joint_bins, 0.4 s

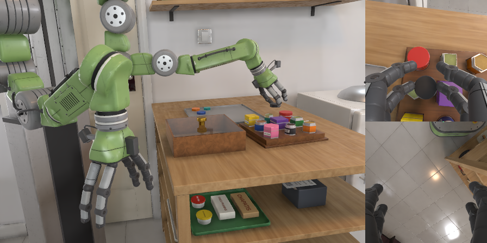R joints 10 -23 73 66 114 155 13, 451 -266 927, 0 0 -100, -1 100 0, 126, tips 18 -74 147, 18 74 147, -18 74 147, -18 -74 147. L joints 32 -5 83 24 14 -81 129, 575 546 976, 39 42 -82, 72 -69 -1, 28, tips 18 22 147, 18 -22 146, -18 -25 147, -18 25 147. Torso joints 730. Base. Camera 830 -648 1226, -49 83 -27, 87 50 -4

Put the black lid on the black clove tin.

128 128 128 128 128 128 128 255 128 128 128 128 128 128 128 128 128 128 128 128 91 148 111 117 106 129 168 57 128 128 128 128 128 128 128 130 127 128 127 128 128 128 128 128
